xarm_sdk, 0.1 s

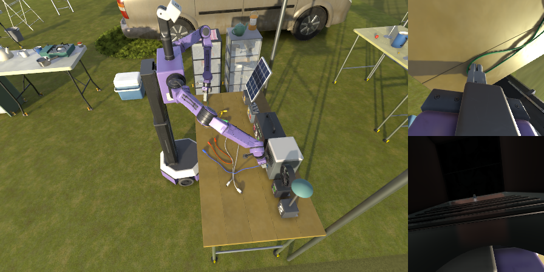R 552 -633 52, 37 -3 -93, -7 -100 0, 12. L 290 140 17, -18 -37 -91, -50 -76 41, 2. Base. Camera 116 -1278 1154, 6 66 -75, 99 -15 -4
right.set_servo_cartesian([552.3, -632.7, 52.3, 179.9, -21.9, -4.1])
right.set_gripper_position(108)
left.set_servo_cartesian([290.2, 140.5, 16.8, 155.8, -2.6, -32.0])
left.set_gripper_position(14)
base.move(0.0, 0.0, 0.0)

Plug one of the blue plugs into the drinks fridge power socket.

right.set_servo_cartesian([552.2, -633.0, 52.0, 179.9, -21.9, -4.1])
right.set_gripper_position(217)
left.set_servo_cartesian([290.2, 140.4, 16.8, 155.8, -2.6, -32.0])
left.set_gripper_position(52)
base.move(0.1, 0.0, 0.0)
